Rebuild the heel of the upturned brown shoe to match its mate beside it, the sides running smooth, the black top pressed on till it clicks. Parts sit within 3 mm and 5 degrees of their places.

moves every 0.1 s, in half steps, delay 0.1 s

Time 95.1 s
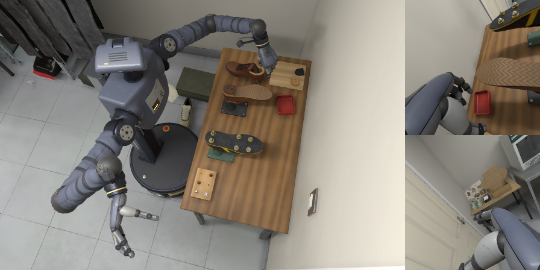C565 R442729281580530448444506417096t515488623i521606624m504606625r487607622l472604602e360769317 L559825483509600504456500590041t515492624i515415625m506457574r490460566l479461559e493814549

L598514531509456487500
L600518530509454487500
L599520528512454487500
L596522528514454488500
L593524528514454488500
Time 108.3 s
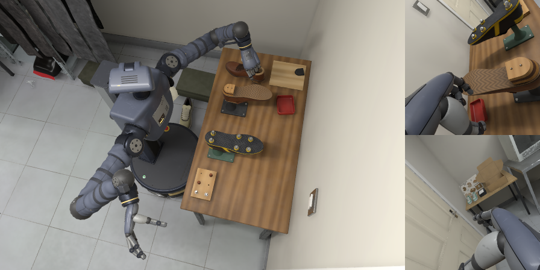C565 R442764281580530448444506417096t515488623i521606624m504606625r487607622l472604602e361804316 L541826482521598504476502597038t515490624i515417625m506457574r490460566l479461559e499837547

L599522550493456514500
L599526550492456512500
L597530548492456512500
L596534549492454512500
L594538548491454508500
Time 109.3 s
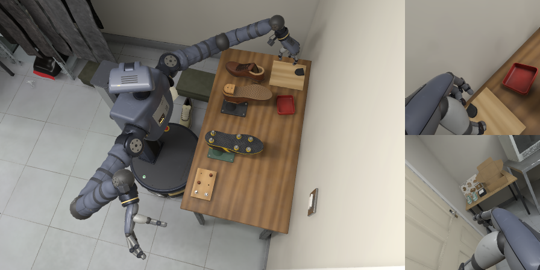C565 R442764281580530448444506417096t515488623i521606624m504606625r487607622l472604602e361804316 L592844508496600491411500546038t515490624i515417625m506457574r490460566l479461559e507836537

L578568541487454503500
L570576538486454502500
L555578529486460499500
L540574521490466498500
L525564513494478500500
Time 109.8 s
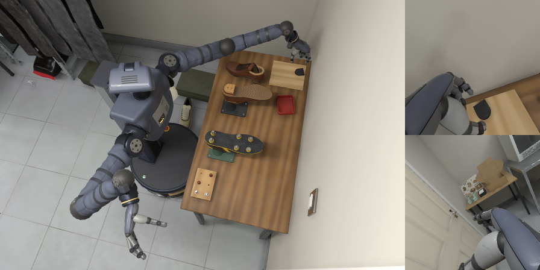C565 R442764281580530448444506417096t515488623i521606624m504606625r487607622l472604602e361804316 L611863518498597476400500507038t515490624i515417625m506457574r490460566l479461559e512836528

L512550505
L504528502500498497500
hold
hold
L500500500
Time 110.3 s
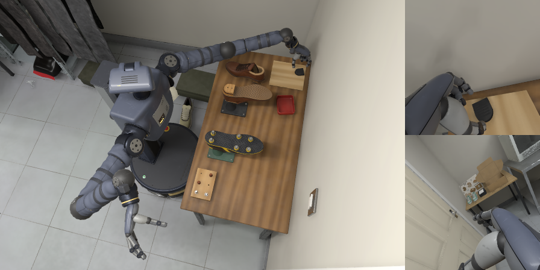C565 R442764281580530448444506417096t515488623i521606624m504606625r487607622l472604602e361804316 L615874520501596473400501497038t515490624i515417625m506457574r490460566l479461559e512840526

L502504499
L502514496
L502526493
L501532492
L500530494
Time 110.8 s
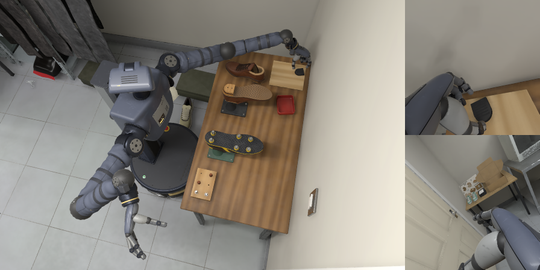C565 R442764281580530448444506417096t515488623i521606624m504606625r487607622l472604602e361804316 L615877519501596473400501497038t515490624i515417625m506457574r490460566l479461559e512841525

L500526497
L499522498
L500516500
L500512500
hold
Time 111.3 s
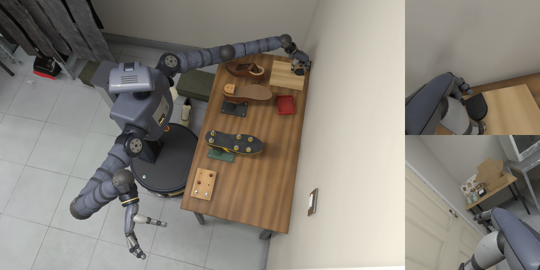C565 R442764281580530448444506417096t515488623i521606624m504606625r487607622l472604602e361804316 L615883519502596473400501497038t515490624i515417625m506457574r490460566l479461559e511844525

hold
hold
Lt500496500i500504500
Lt500495500i500505500
Li500505500
Li500505500
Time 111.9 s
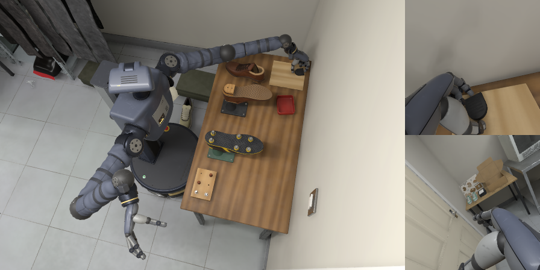C565 R442764281580529448444506417096t515488623i521606624m504606625r487607622l472604602e361804316 L615884518501596473400501497034t515488624i515421626m506457574r490460566l479461559e511844524

Lt500496500i500505500
Lt500496500i500506500
Lt500495500i500506500
Lt500499500i500502500
Lt500494500i501505499m500500499r500500499l500500499
Lm500500497r500500497l500500498
L500502500t500493499i500505499l500500497
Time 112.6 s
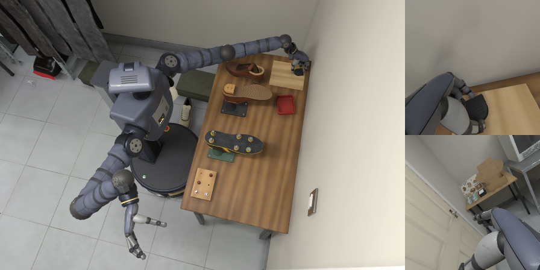C565 R442764281580530448444506417096t515488623i521606624m504606625r487607622l472604602e361804316 L615884518501596473400501497030t515488625i515427626m506457574r490460566l479461559e511844524

L500496500m500500497r500500497
L500488500m500500497l500499498
L500472500i501506499m500500497r500499498
L496454498
L488432495
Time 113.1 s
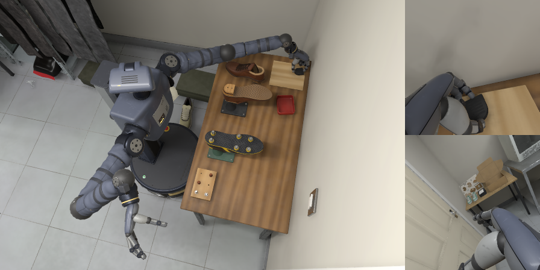C565 R442764281580530448444506417096t515488623i521606624m504606625r487607622l472604602e361804316 L615881518501596473400501497029t515486624i515427625m506457569r490460561l479460556e511843525

L478416490500502500500r499499499l500499499
L463406482500504500500
L448404474498506501500e483488541
L436408468498506501500
L426416463498508501500
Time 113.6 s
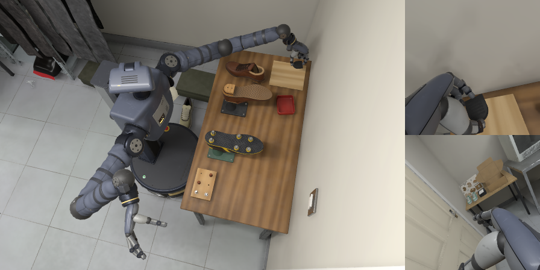C565 R442764281580530448444506417096t515488623i521606624m504606625r487607622l472604602e361804316 L607858514501596473400501499029t515486624i515427625m506457568r490459560l478459555e508841533

L419428459500508503500
L415436457500508503500
L410444454498508501500
L406448452498508501500
L404454451500508503500
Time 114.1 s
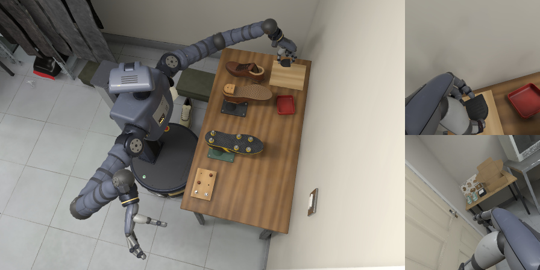C565 R442764281580530448444506417096t515488623i521606624m504606625r487607622l472604602e361804316 L585839503500596474400501505029t515486624i515427625m506457568r490459560l478459555e501840543

L401460450500510503500
L400466449498510501500
L399470447498510501500
L399476447500510503500e490482516
L399480447498508504500e489472520
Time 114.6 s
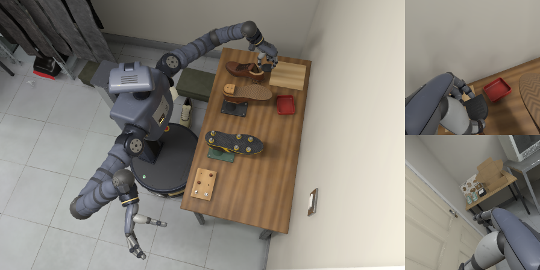C565 R442764281580530448444506417096t515488623i521606624m504606625r487607622l472604602e361804316 L558828489498597474401501513029t515486624i515427625m506457568r490459560l478459555e498839548

L396484447497508503500e486470523
L397490449498510501500e492470512
L410496454500510503500e497472508
L425502459500510503500e500480506
L445508471498508501500
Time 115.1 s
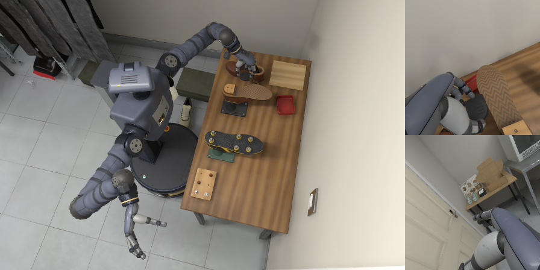C565 R442764281580529448444506417096t515488623i521606624m504606625r487607622l472604602e361804316 L531825475496597474402501520029t515486624i515427625m506457568r490459560l478459555e495832552

L466510482498506501500t501494500i500505499m500499499
L485508492
L495504497
L499502498
hold
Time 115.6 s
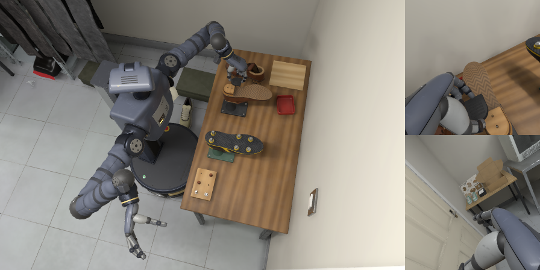C565 R442764281580530448444506417096t515488623i521606624m504606625r487607622l472604602e360804317 L522827471494596474403500524030t515486624i515427625m506456567r490459560l478459555e495831553

hold
L485502495
L471506488
L467508486501502502500
L470510486
